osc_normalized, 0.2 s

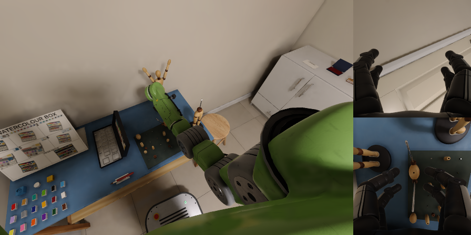R 617 -177 909, 15 -24 -96, -98 -17 -11, 45, tips 18 -30 147, 18 30 147, -18 30 147, -18 -30 147. L 339 525 1796, 28 85 -46, -38 -34 -86, 125, tips 18 70 147, 18 -70 146, -18 -70 147, -18 70 147. Base. Head -23 56. Camera 100 -26 1641, 52 -22 -83, -39 -92 0

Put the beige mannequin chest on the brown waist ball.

[0.006, 0.015, -0.292, 0.011, 0.002, 0.050, 0.29, 0.000, 0.000, 0.000, 0.000, 0.000, 0.000, 0.000, 0.000, 0.000, 0.000, 0.000, 0.000, 0.000, 0.000, 0.000, 0.000, 0.000, 0.000, -0.97, 0.000, 0.000, 0.000, 0.000, 0.000, 0.000, 0.000, 0.000, 0.000, 0.000, 0.000, 0.000, 0.000, 0.000, 0.000, 0.000, 0.000]
